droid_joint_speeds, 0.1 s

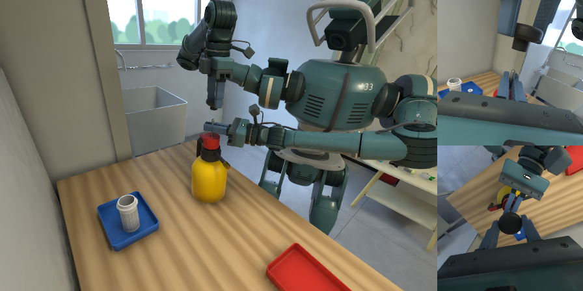R joints 151 78 -116 120 -62 113 -87, 304 -350 351, 0 0 -100, 74 67 0, 46. L joints 87 -15 -106 89 -39 -25 -52, 305 -364 267, 9 -100 0, -100 -9 0, 7. Torso joints 432. Base. Camera 851 -161 534, -83 -25 -50, -33 94 7

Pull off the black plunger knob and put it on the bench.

[-0.55, -0.46, -0.20, -0.19, -0.30, -0.71, 0.62, 0.67, -0.30, 0.02, -0.03, -0.11, -0.29, 0.06, 0.03, 1.00, -0.001, 0.000, 0.000, 0.00]
